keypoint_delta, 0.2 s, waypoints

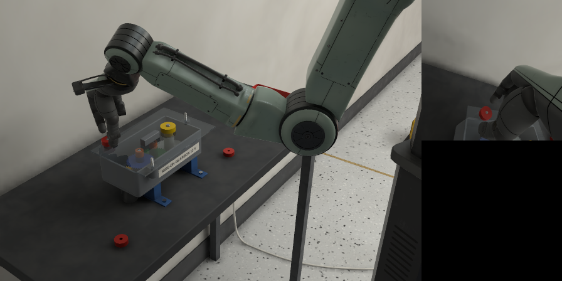R -224 583 970, 0 100 0, -50 0 87, 27, tips 20 24 149, 19 88 150, 8 52 88, -13 49 79. Camera 1528, 0 53 85, 100 0 0

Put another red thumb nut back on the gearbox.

R501483486500499505501499495t500500500i500499500m500500500r500500500
